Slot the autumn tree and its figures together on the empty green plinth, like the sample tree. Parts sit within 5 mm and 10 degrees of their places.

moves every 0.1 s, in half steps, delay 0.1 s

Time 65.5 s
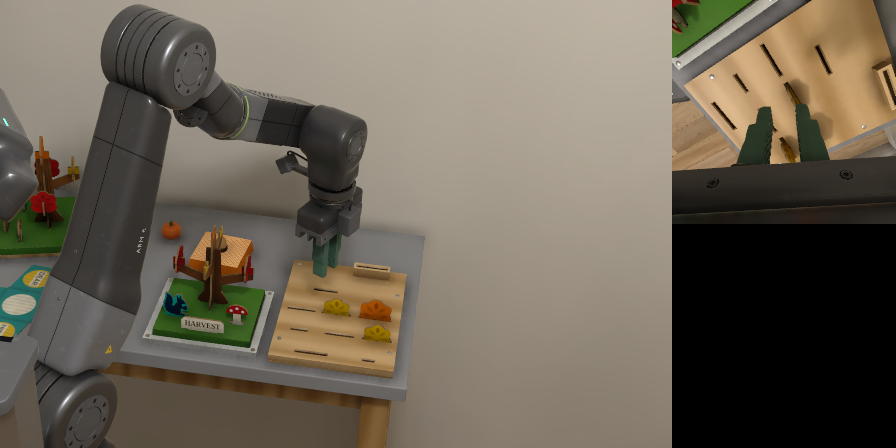C534 R517759587499600500540500592020e464645537

R513568497501452498500
R504552497501482498500
R498528499
R496508498
hold
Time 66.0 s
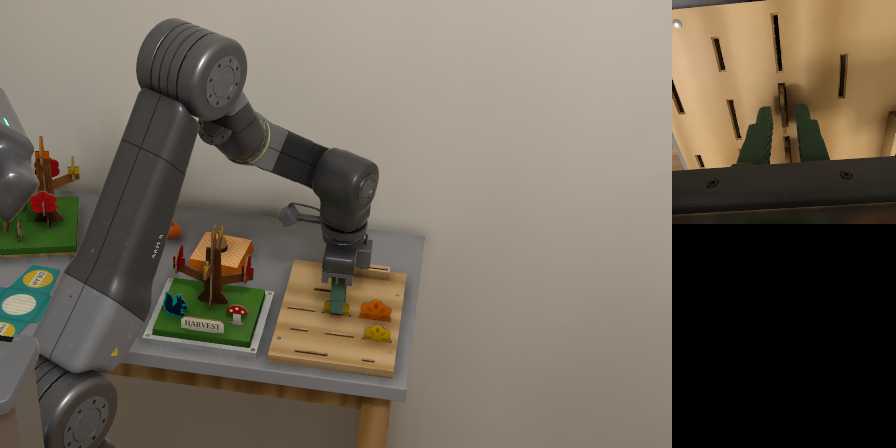C534 R519773587500600500512500599020e469650542

hold
hold
hold
R498498499500500500480
hold
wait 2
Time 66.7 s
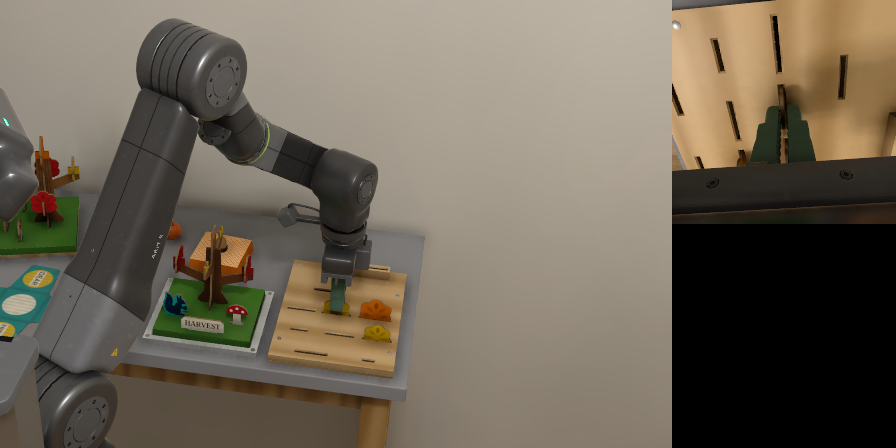C534 R519773587500600500512500599002e469650542

hold
hold
R499486497
R499470497
R496454498
R494444499
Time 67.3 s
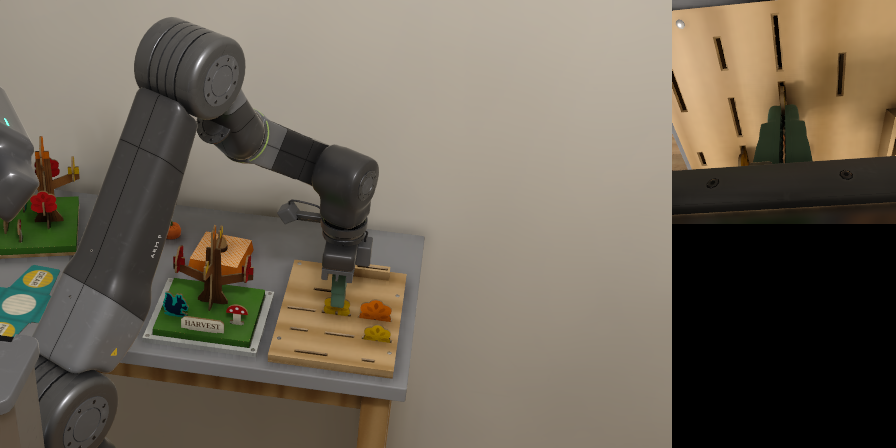C534 R519769586500600500512500599002e467648540

R478428495
R460416491
R438416484
R425424484
R415432481
